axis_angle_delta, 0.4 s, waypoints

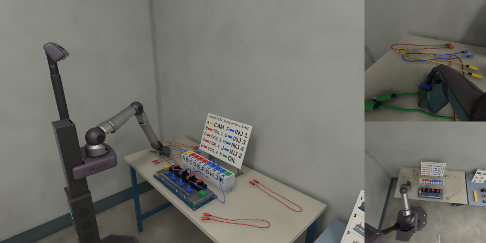R 655 206 -1, 7 49 -87, 99 -14 0, 12, tips 17 28 107, 18 66 108, 7 44 74, -10 40 66, -21 39 60. Base. Camera -264 -1324 903, 56 76 -32, 79 -61 -4

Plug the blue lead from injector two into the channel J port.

position: 0.0 0.0 0.0; gripper: 0.4; thumb: 0.1 0.4 0.0; index: 0.0 -0.6 0.0; middle: 0.0 0.0 0.0; ring: 0.0 0.0 0.0; little: 0.0 0.0 0.0
